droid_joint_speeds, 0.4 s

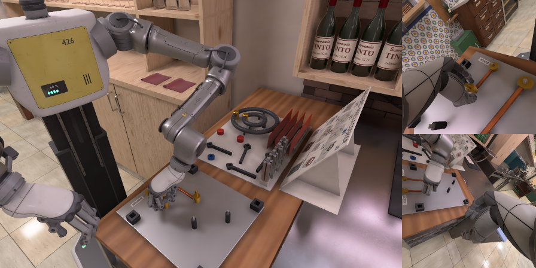R joints 47 65 -50 130 64 -61 22, 564 -176 221, 0 0 -100, 64 77 0, 38, tips 14 24 134, 25 78 135, 6 78 135, -11 78 131. L joints 59 50 -84 114 85 -42 -32, 495 78 39, -1 3 -100, 19 98 2, 28, tips 15 -29 134, 26 -73 136, 6 -73 136, -11 -43 71. Torso joints 863. Base. Camera 990 -165 676, -63 52 -58, 66 75 -5

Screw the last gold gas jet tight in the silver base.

[0.00, 0.00, 0.00, -0.01, 0.00, 0.00, -0.01, 0.63, 0.000, 0.000, 0.000, 0.000, 0.000, 0.000, 0.000, 0.000, 0.000, 0.000, 0.000, 0.000, -1.03, -0.22, 0.70, 0.34, -2.14, -0.75, 2.45, 0.73, 0.000, 0.000, 0.000, 0.000, 0.000, 0.000, 0.000, 0.000, 0.000, 0.000, 0.000, 0.000, 0.000, 0.000, 0.000, 0.000]
